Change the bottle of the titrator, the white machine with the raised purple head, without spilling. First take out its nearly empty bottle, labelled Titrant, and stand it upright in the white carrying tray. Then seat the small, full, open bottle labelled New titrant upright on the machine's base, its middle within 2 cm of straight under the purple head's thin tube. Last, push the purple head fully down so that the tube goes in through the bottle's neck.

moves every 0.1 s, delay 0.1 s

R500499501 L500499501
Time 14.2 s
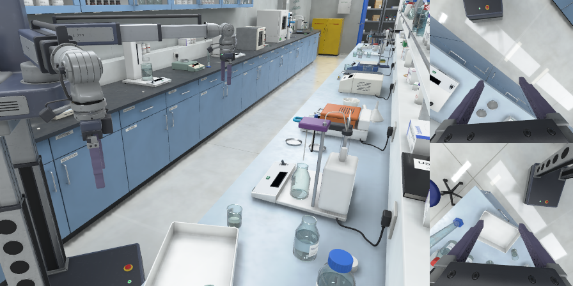C524 R438591406500600500470500595080e423529427 L516591643500600500469500595080e492529635

R504499505500501499500
R511499510
R520499518501502497500
R529499525501503496500
R534498530501505495500
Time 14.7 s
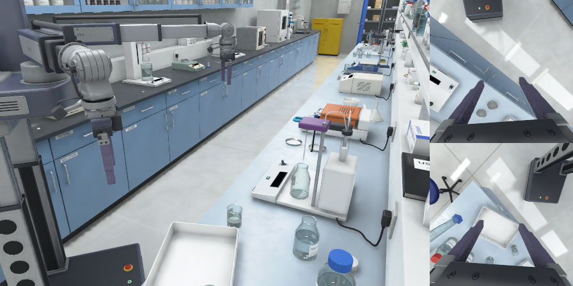C524 R446591413504600501473500596080e427529432 L516591643500600500469500595080e492529636

R538498534502505494500
R540498535502505494500
R540497535501505494500 L499499500
R541497534501505494500
R541497535502505493500
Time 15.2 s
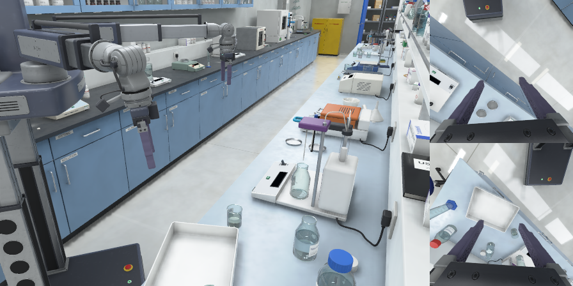C524 R470591433515599502483500599080e439529446 L516591643500600500469500595080e492529635

R540496534501505493500
R539496534501504494500
R540496535501504494500
R540496534501505494500
R540495534501505493500
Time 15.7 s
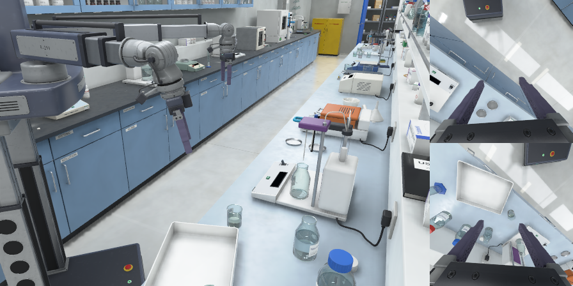C524 R490589450525597502491500600080e452529461 L516591643500600500469500595080e492529635

R539495533501505493500
R539495534501505494500
R540495534500504494500
R539494533500504494500
R539494533500505493500
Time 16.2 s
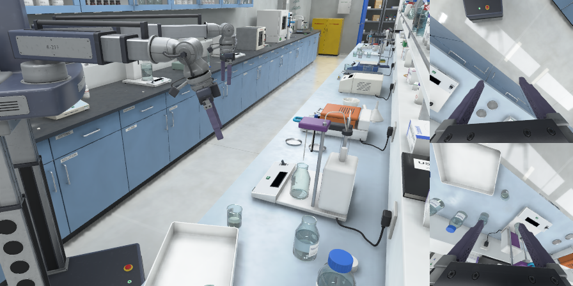C524 R511587469535594500500500600080e465529476 L516591643500600500469500595080e492529635

R539493533500505493500
R539493534500504494500
R540493534500504494500
R539493534500505494500
R538493533500505494500
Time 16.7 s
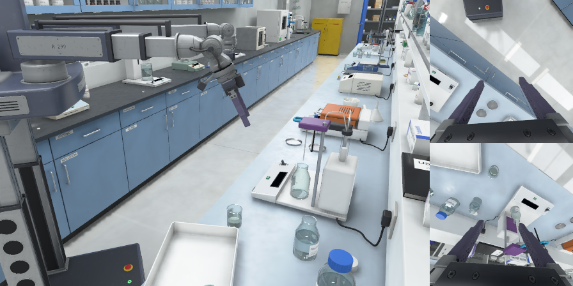C524 R533585487545589495509500600080e479529493 L516591643500600500469500595080e492529635

R539492533500505494500
R539492533499505494500
R539492533499504494500
R537492531499504494500
R532492527499504495500
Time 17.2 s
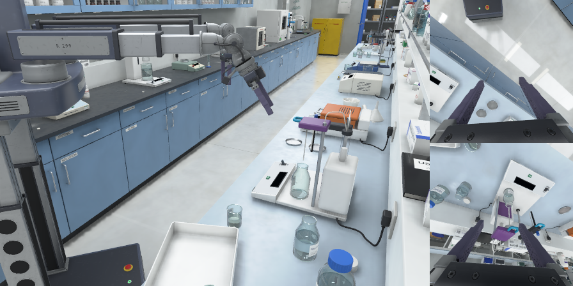C524 R556581507554583489519500598080e495529511 L516591643500600500469500595080e492529635

R524493521499503496500
R517495515500502497500
R509496508500501498500
hold
hold
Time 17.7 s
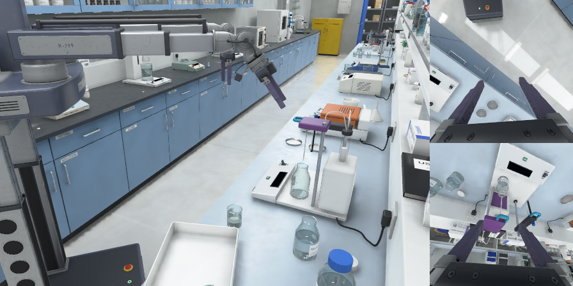C524 R563580512557581487522500598080e502529518 L516591643500600500469500595080e492529635

hold
hold
hold
R498499499
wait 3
L499500500
R499502500e500504500 L499503500e500504500
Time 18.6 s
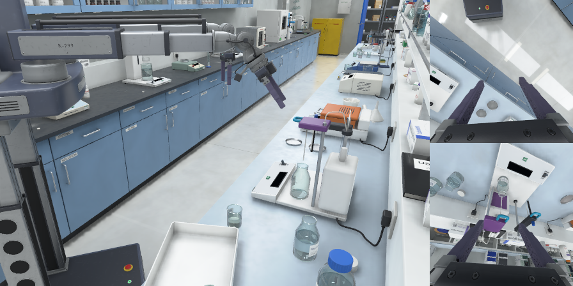C524 R562580512557581487522500598080e501529518 L516591643500600500469500595080e492529635

R499507500e500509500 L499507500e500509500
R499511500e500513500 L499512500e500513500
R499515500e500516500 L499515500e500516500
R499518500e500519500 L499519500e500519500
R499522500e501521500 L499522500e500521500
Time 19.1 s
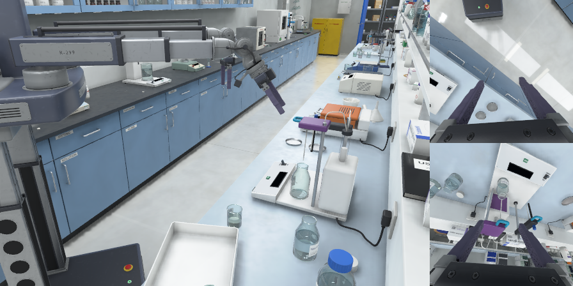C524 R562587512557581487522500598080e501536518 L516599643500600500469500595080e492536635

R499525500e503522500 L499525500e500522500
R499526500e504522499 L499527500e500522500
R499526500e503522500 L499527500e500522500
R499525500e502522500 L499527500e500522500
R499524500e501522500 L499527500e500522500
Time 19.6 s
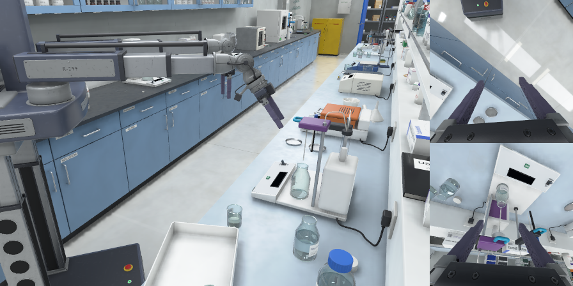C524 R562601512556582487522500598080e502549518 L516613643500600500469500595080e492549635

R499525500e501522500 L499528500e500522500
R499525500e501522500 L499528500e500522500
R499524500e501522500 L500527500e500522500
R499524500e500522500 L500527500e500522500
R499524500e501522500 L499527500e500522500
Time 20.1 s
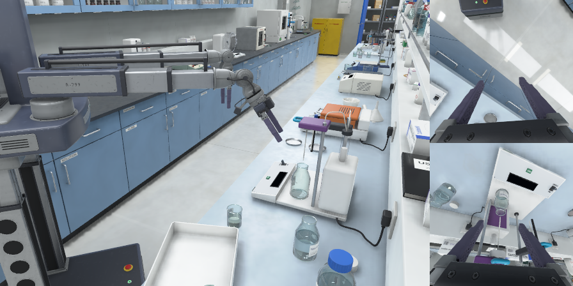C524 R562613512556582487522500598080e502561518 L516624643500600500469500595080e492561635

R499525500e501522500 L499528500e499522500
R499525500e501522500 L499528500e500522500
R499525500e501522500 L499528500e500522500
R499525500e501522500 L499528500e500522500
R499525500e501522500 L499528500e500522500
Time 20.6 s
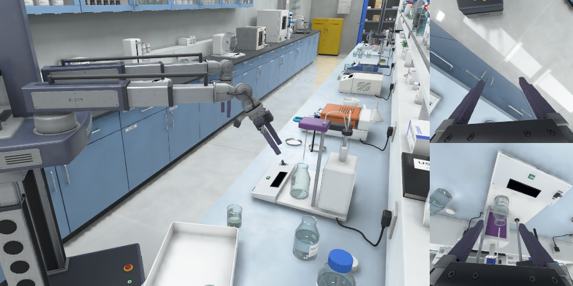C524 R562625512556582487522500598080e502574518 L516636643500600500469500595080e492574635

R499525500e501522500 L499528500e500522500
R499524500e500522500 L499527500e500522500
R499525500e501522500 L499528500e500522500
R499524500e500522500 L499527500e500522500
R500524500e500522500 L499527500e500522500
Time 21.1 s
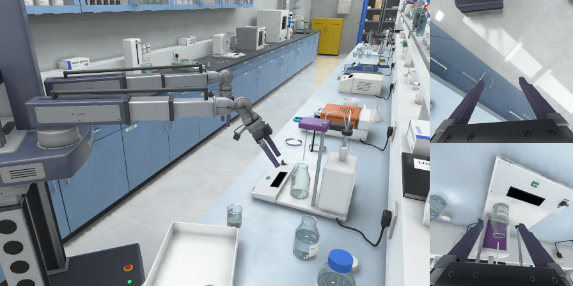C524 R562639512556582487522500598080e502586518 L516650643500600500469500595080e492586635

R499524500e501522500 L500527500e500522500
R499525500e501522500 L500528500e500522500
R499524500e500522500 L499527500e500522500
R500524500e501522500 L499527500e500522500
R499523500e500522500 L499526500e500522500
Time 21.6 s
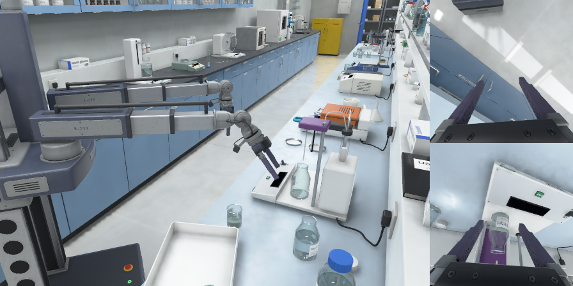C524 R562651512556582487522500598080e502599518 L516663643500600500469500595080e492599635

R499520500e498522500 L499523500e500522500
R499516500e496520501 L499519500e500520500
R499511500e498514500 L499512500e500514500
R499506500e500507500 L499506500e500507500
hold
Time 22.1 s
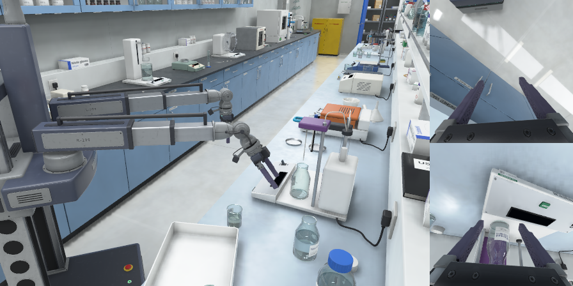C524 R562658512557581487522500598080e501607518 L516670643500600500469500595080e492607635

L500499500
hold
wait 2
R507499498
R516499496 L499499500
R525499494
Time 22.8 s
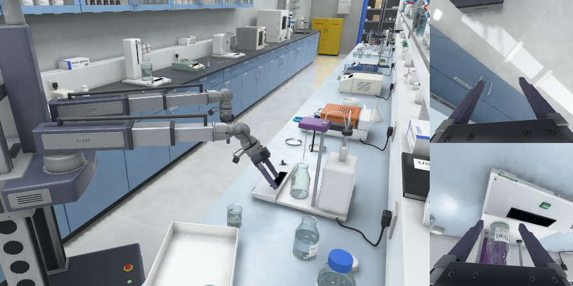C524 R565658511557581487522500598080e505608517 L516670643500600500469500595080e492608635

R529499492
R529498492
R527498493
R522498494
R518498495
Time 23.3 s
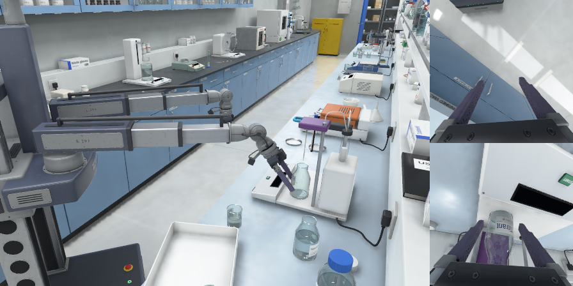C524 R581659508557581487522500598080e520608514 L516670643500600500469500595080e492608635

R515498496
R513498497
hold
R501498500
R499498500500500500460
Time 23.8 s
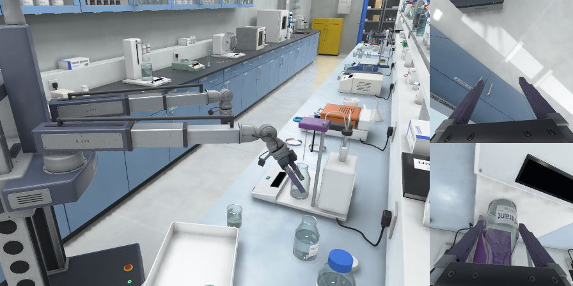C524 R586658506557581487522500598080e525608513 L516670643500600500469500595080e492608635

R499498500500500500460
R499499500500500500460
hold
R499498500500500500460
R499498500500500500490
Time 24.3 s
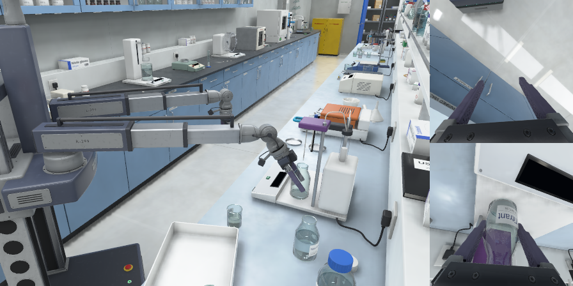C524 R586659506557581487522500598067e525608513 L516670643500600500469500595080e492608635

R499498500500500500490
R499498500500500500490
hold
hold
hold
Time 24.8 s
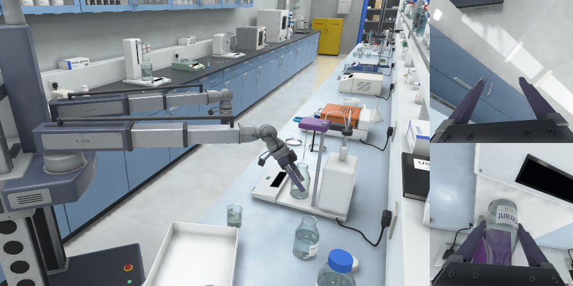C524 R586659506557581487522500598067e525608513 L516670643500600500469500595080e492608635

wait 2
R496496498500501498500
R492493495499501496500
R489492492499501495500
R487492490499502496500
R482493485499503496500
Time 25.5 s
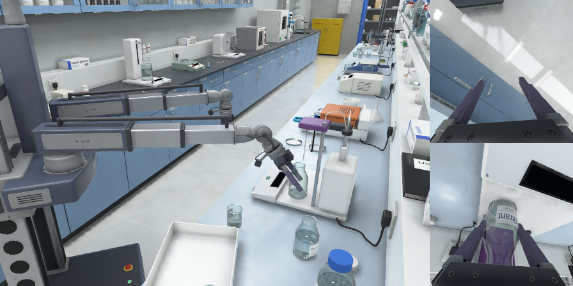C524 R582656503561577485524500597067e519608512 L516670643500600500469500595080e492608635

R477492480499504496500
R469491472498506495500
R463490467498507495500
R460490464498507494500
R459490463498507495500
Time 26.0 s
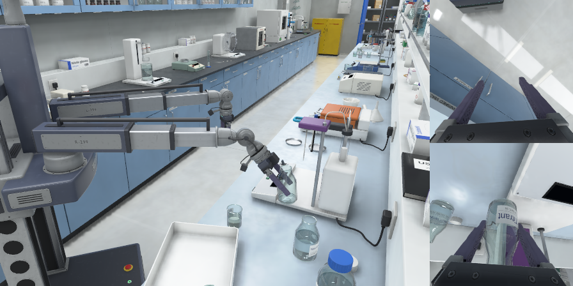C524 R566652488566571476534500594067e499608503 L516670643500600500469500595080e492608635

R460490464498507495500
R459490463498508495500
R459490463498508495500
R459490463497507496500
R459491463497507496500
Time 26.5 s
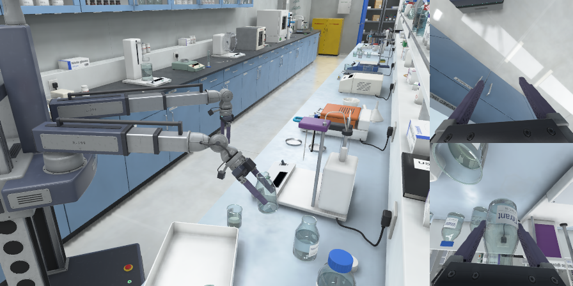C524 R542648465568564463547500588067e477608493 L516670643500600500469500595080e492608635

R459492463498507496500
R460492463498507497500
R460494463498507498500
R459497463499507499500
R460500462500507501500
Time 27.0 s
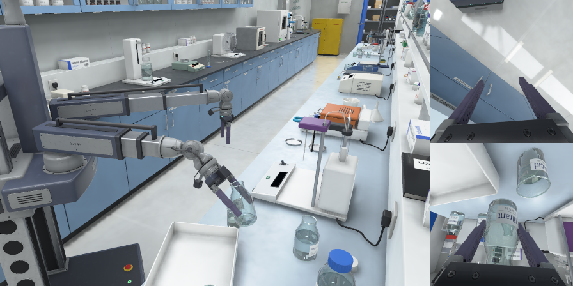C524 R523645447566560455557500582067e457608482 L516670643500600500469500595080e492608635

R461505460502507503500
R465509460504507505500
R468514458506507507500
R473518458508507509500
R479519461508507510500
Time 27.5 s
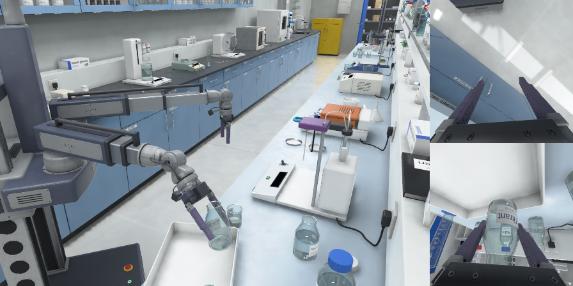C524 R504653422551572453568499573067e449608465 L516670643500600500469500595080e492608635

R484517465508506509500
R488512474507504507500
R492508483505503505500
R496503493
hold
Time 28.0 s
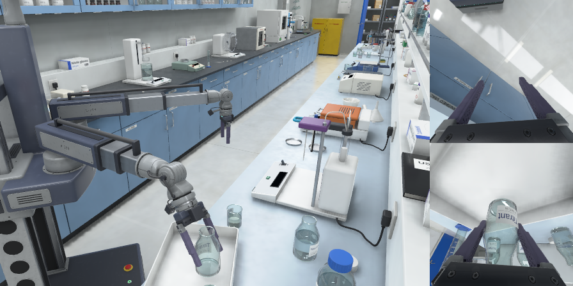C524 R500658412541581458572500569067e453608451 L516670643500600500469500595080e492608635

hold
R499498500
hold
R499501500 L499501500
R499507501e500508500 L499507500e500508500
